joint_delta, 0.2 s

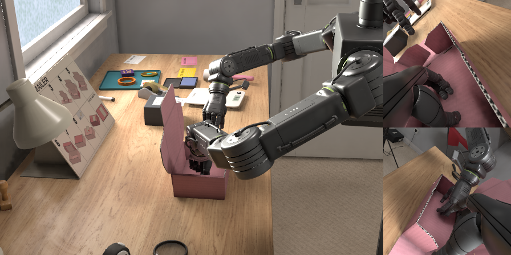R joints 54 52 -68 106 94 -56 -43, 451 -118 858, 1 8 -100, 9 99 8, 61, tips 13 -11 103, 13 90 103, 5 37 63, -9 33 55, -18 33 50. L joints 64 31 -92 92 76 -46 -18, 468 24 767, -2 11 -99, -22 97 11, 29, tips 12 -19 104, 20 -60 106, 5 -60 106, -8 -34 56, -18 -33 50. Torso joints 699. Base. Camera 227 1391 1590, 18 -89 -43, -98 -19 -2

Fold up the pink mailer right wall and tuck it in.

R486520516468544494434485t500509500i499483491m500500500r500500501l500500500 L494491491484494497498507t500500500i503485501m500500501r500500499l500500500 T499 B500500500
